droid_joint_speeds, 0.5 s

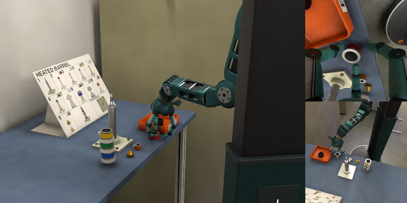R joints -37 5 85 -20 -48 -139, 428 240 32, 7 17 -98, -99 -10 -9, 58, tips 0 -38 152, 32 18 152, -32 19 152. Torso joints 840. Base. Camera -1011 436 652, 94 -11 -32, -12 -99 0

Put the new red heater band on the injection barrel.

[0.00, 0.01, -0.08, -0.03, 0.05, 0.04, 0.61, 0.000, 0.000, 0.000, 0.000, 0.000, 0.000, 0.000, 0.000, 0.000, 0.000, 0.000, 0.000, 0.000]
